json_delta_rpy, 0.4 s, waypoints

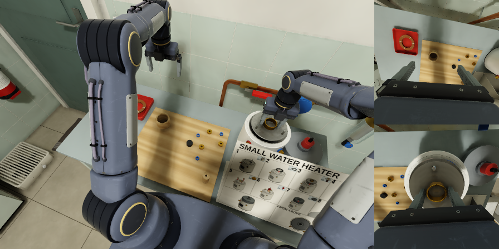R 558 -150 194, 0 0 -100, 6 -100 0, 58. L 582 316 312, 0 0 -100, 7 -100 0, 110. Base. Head 20 56. Camera 41 25 812, 53 19 -83, 34 -94 0

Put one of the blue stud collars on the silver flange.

{"right": {"position": {"x": -0.4, "y": -0.5, "z": 13.5}, "grip": 0.63}, "left": {"position": {"x": 0.4, "y": 0.0, "z": -0.2}, "rotation": {"roll": 0.1, "pitch": 0.0, "yaw": 0.0}}, "base": {"forward": 0.0, "left": 0.1, "turn_left": 0.0}, "head": {"pan": -0.2, "tilt": -0.1}}
